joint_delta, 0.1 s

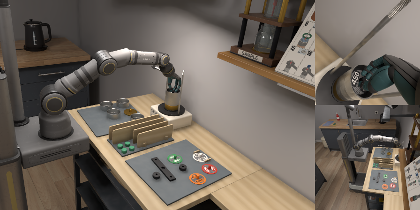R joints 12 50 21 53 -21 43 8, 694 -8 1035, 0 0 -100, 100 -1 0, 13, tips 12 25 105, 20 50 105, 4 52 105. Torso joints 580. Base. Camera -255 -1155 1663, 54 72 -44, 82 -56 8

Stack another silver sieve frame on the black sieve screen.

R502467503514506519502530t500484500i500518500m501517500 B500500500
